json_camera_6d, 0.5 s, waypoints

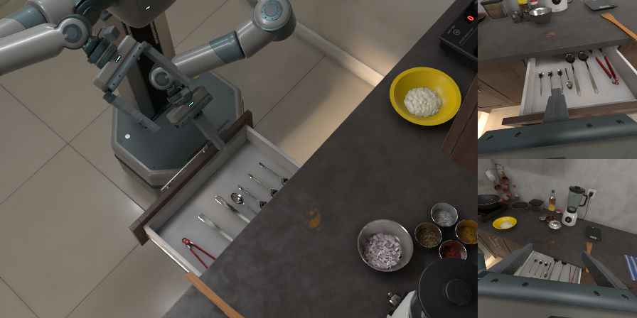R -158 -127 1392, 77 58 28, -46 80 -38, 128. L -55 -41 1758, 59 73 34, -67 68 -31, 0. Camera 1688, -6 -46 -89
{"right": {"position": [-0.158, -0.127, 1.392], "rotation": [0.446, -0.160, -0.881, -0.463, 0.801, -0.379], "gripper": 0.128}, "left": {"position": [-0.055, -0.041, 1.758], "rotation": [0.460, 0.043, -0.887, -0.666, 0.677, -0.312], "gripper": 0.000}}

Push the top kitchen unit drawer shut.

{"right": {"position": [-0.158, -0.127, 1.392], "rotation": [0.446, -0.160, -0.881, -0.463, 0.801, -0.380], "gripper": 0.128}, "left": {"position": [-0.082, -0.120, 1.830], "rotation": [0.510, 0.106, -0.853, -0.658, 0.687, -0.309], "gripper": 0.000}}
